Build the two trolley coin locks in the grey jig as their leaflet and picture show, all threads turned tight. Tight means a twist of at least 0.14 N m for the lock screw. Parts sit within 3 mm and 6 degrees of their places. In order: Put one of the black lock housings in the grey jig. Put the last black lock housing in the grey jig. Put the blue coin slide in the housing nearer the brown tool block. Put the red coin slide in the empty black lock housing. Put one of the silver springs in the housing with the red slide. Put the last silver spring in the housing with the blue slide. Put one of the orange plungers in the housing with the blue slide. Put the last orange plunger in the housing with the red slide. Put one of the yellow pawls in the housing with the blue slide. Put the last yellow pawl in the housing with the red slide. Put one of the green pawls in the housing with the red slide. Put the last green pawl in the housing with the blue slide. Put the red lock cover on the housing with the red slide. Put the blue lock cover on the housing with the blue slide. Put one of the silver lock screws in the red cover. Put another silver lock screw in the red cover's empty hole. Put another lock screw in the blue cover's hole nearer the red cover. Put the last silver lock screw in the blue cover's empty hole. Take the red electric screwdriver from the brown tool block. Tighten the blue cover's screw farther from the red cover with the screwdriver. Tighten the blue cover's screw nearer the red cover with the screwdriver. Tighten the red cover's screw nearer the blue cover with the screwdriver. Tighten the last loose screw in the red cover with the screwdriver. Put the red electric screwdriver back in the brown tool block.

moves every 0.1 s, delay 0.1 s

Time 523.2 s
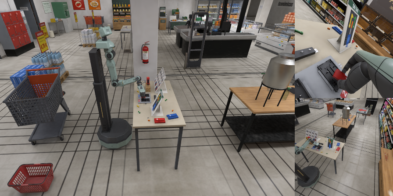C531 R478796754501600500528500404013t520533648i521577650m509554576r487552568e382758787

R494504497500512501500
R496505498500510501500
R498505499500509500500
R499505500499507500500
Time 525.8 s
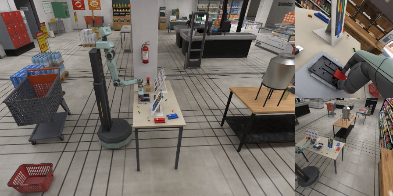C531 R476804752499600501503501400013t520533648i521577650m509554576r487552568e386757787

R500501500
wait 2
Rt502509498i501492498
Rt500503499i500497499
Rt500499500i500501500
hold
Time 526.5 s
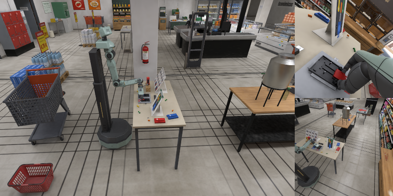C531 R476804752499600501503501400014t520532648i521577650m509554576r487552568e386757787

Rt500499500i500501500
Ri500501500
Rt500497500i499503500
hold
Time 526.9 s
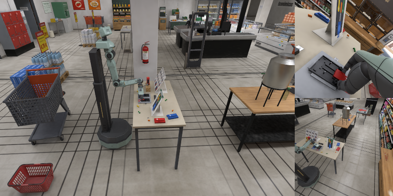C531 R476804752499600501503501400016t520531648i521579650m509554576r487552568e386757787

Ri500503500
Rt500497500i500504500
Rt501496500
R500499500
R500497500
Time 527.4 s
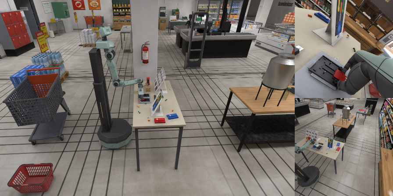C531 R476804752499600501503501400018t520530648i521580649m509554576r487552568e386757787

R500495500t499498501i499504501m499498514r500496512
R501493500t499501500i500499500m499498513
R501490500t499508499i500493499m500499507r500498507
R500488500t500512498i501488498m500500497r500501497
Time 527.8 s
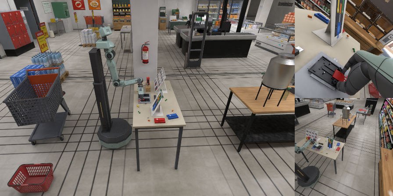C531 R476802752499600501503501400021t520528648i520584650m508552587r487548577e386757787

R501488497500501500500t500499500i500501500m500501502r500500501
R504489493500502500500t500495501i499506501m500500503
R508492484500503500500m500500503
R511495476500504500500m500500501
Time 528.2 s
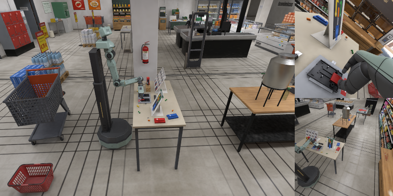C531 R477796750500600501501501400017t520530648i520581650m508552589r487548579e390757786

R514498470500505500500
R515500466500505500500
R515500466500505500500
R514499469499505500500
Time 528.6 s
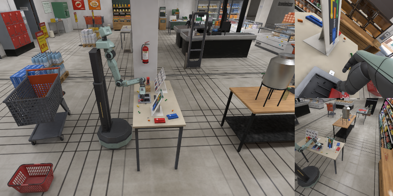C531 R482796738500600502494502400019t520529648i520583650m508552589r487548579e397755784

R512500474499504500500
R511501478499503500500
R508504483499503499500
R506506487500503499500
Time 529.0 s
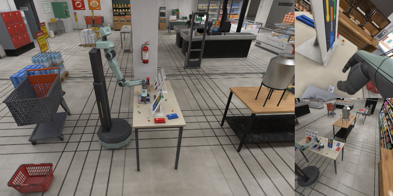C531 R488796726499600502488502401019t520529648i520583650m508552589r487548579e406752779

R504506493
R501506497
hold
R500501500499501500500
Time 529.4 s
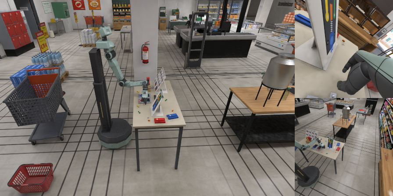C531 R490799722500600502486502401019t520529648i520583650m508552589r487548579e409751777

hold
R500500500500500500500
Ri500501500
Rt500495501i499507501
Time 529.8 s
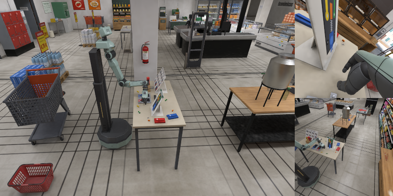C531 R490799722500600501485501401019t520529648i520583650m508552589r487548579e409751777

Rt499483503i499516502
Rt500474502i499531501
Rt501466498i500531498
Rt501475497i501520497
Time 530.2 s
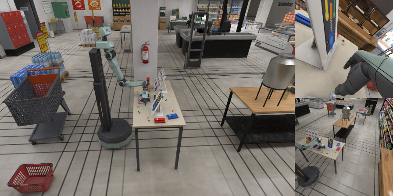C531 R490799722500600501485501401053t519508651i519609652m508552589r487548579e409751777

Rt500485497i501511497
Rt500494499
Ri500506498
hold
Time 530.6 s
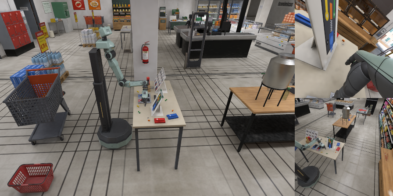C531 R490799722500600501485501401081t520488648i520624649m508552589r487548579e409751777

Rt500506501i500498500
R500498496500498500500t500510501i500495501
R500496492500497500500t500512501i500492501
R501497486500495500500t500511500i500491501
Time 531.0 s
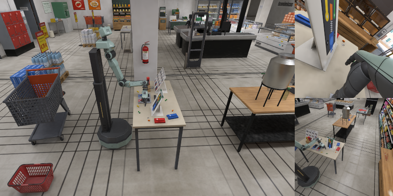C531 R490798720500600501487501401069t520497649i520619649m508552589r487548579e408751777

R501499481500494500500t500511500i500490501
R501500475500493500500t500510500i500490500
R501500471499491500500t500509496i500489500
R501500467499489499500t500510489i500490495
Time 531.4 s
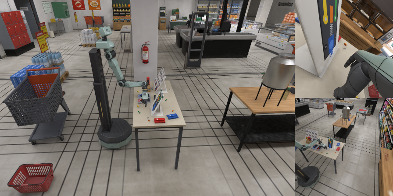C531 R490798712499600502497502400052t520509648i520607650m508552589r487548579e409751775

R501499463500488499500t501510484i500490490
R501499461500488499500i501491485
R501500460499487500500t501506491i502491486
R502500459499487499500t501507495i502491491
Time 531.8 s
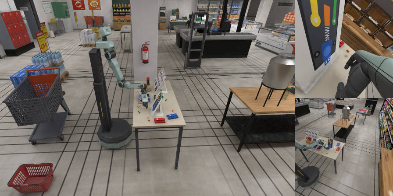C531 R491798695499600502515502401033t521521633i521593637m508552589r487548579e409750768

R502500459499487499500t501510497i502491496
R501499460499487499500t500509499i501491499
R501499461499488499500i501495500
R501500463499489499500t500503500i500496500
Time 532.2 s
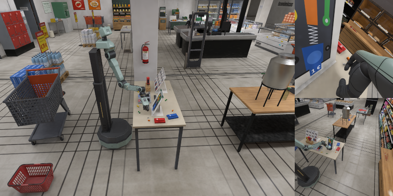C531 R492798675499600501537501407015t522532629i523581630m508552589r487548579e412746757

R502500466499489499500t500499500
R501500469499490499500t501500500i500498500
R501501472499491499500t500499500
R501503476499492499500t500501499i500497499m500500499r500500499
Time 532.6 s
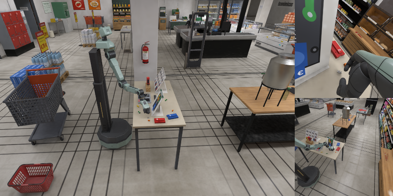C531 R493798662500600501549501413014t522532629i523579630m508552589r487548579e414742749

R501506479500493499500t500501500i500499500m500500501r500500501
R501509484500494500500t500502500i500499500m499500500r500500501
R501511489499495500500i500501500m500500501
R500511494499496499500i500501500
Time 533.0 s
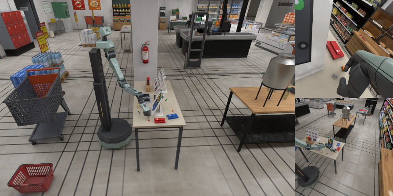C531 R493802653499600500559501419011t522534629i523577630m508552589r487548580e416736740

R499511498
R500508500500499500500
R501505500
R501503500
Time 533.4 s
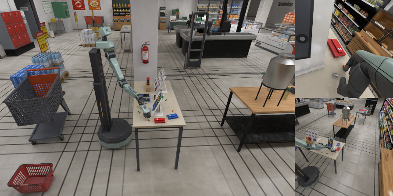C531 R493806653500600500561501421011t522535629i523578630m508552590r487548580e416735739

hold
hold
hold
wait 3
R504500503500501500500
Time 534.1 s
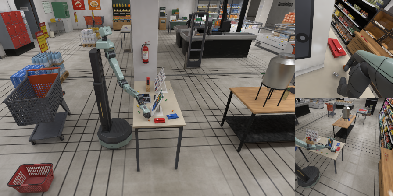C531 R493806653500600500561500421011t522535629i523578630m508552590r487548580e416735739

R508501507500502500500
R508506507500503500500
R506512506500504500500
R504514504
